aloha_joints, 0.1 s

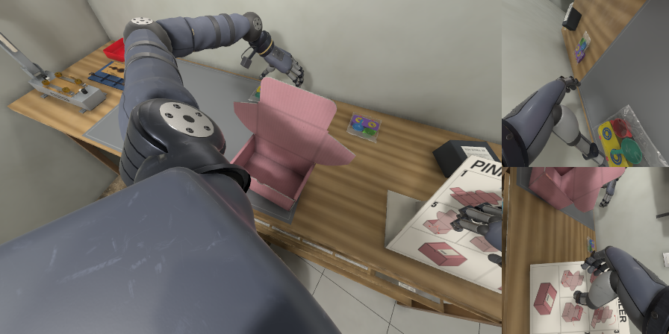R joints 54 47 -44 130 68 -75 -24, 464 -106 213, 46 -4 -89, 10 100 0, 46, tips 14 17 124, 21 77 125, 4 77 125, -12 78 122, -27 80 109. L joints 53 84 -62 77 120 -50 -81, 517 565 109, 25 19 -95, -62 78 0, 96, tips 15 29 113, 21 -123 114, 4 -123 115, -13 -124 111, -29 -118 91. Torso joints 634. Base. Head 59 60. Camera 85 58 569, 26 44 -86, 86 -51 0
[0.920, 1.475, -1.084, 1.336, 2.100, -0.874, -1.406, 1.00, 0.015, 0.029, 0.113, 0.021, -0.123, 0.114, 0.004, -0.123, 0.115, -0.013, -0.124, 0.111, -0.029, -0.118, 0.091, 0.949, 0.816, -0.773, 2.266, 1.194, -1.313, -0.423, 0.48, 0.014, 0.017, 0.124, 0.021, 0.077, 0.125, 0.004, 0.077, 0.125, -0.012, 0.078, 0.122, -0.027, 0.080, 0.109, 0.634, 0.000, 0.000, 0.000, 1.036, 1.040]

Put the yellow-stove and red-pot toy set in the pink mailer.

[0.862, 1.401, -1.065, 1.099, 2.230, -0.919, -1.700, 1.00, 0.015, 0.029, 0.113, 0.021, -0.123, 0.114, 0.004, -0.123, 0.115, -0.013, -0.124, 0.111, -0.029, -0.119, 0.090, 0.949, 0.816, -0.774, 2.265, 1.194, -1.313, -0.423, 0.47, 0.015, 0.016, 0.124, 0.021, 0.077, 0.125, 0.004, 0.077, 0.125, -0.012, 0.078, 0.121, -0.027, 0.080, 0.110, 0.634, 0.000, 0.000, 0.000, 1.036, 1.040]
